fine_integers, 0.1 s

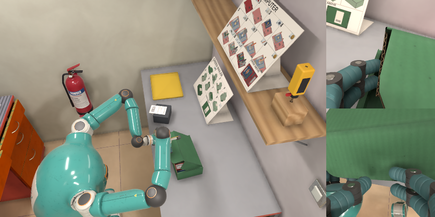R 536 14 188, 15 30 -94, -4 -95 -31, 22, tips 0 -20 146, 12 18 146, -12 19 146. L 600 112 121, 94 8 -33, 13 -98 14, 0, tips 0 7 145, 12 -6 146, -12 -8 146. Base. Camera 333 -802 1404, 16 67 -73, 96 -29 -5
53556,1380,18830,-28238,864,-2029,2150,0,-1988,14554,1151,1807,14632,-1152,1937,14639,59978,11182,12145,25118,2939,17922,0,0,693,14486,1152,-647,14573,-1151,-807,14643,0,0,0

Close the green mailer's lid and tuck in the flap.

53584,1339,18797,-28237,858,-2033,2212,0,-1996,14551,1152,1892,14671,-1152,1958,14635,60043,11141,12146,25112,2954,17908,0,0,496,14386,1152,-502,14526,-1151,-613,14546,-1,11,0
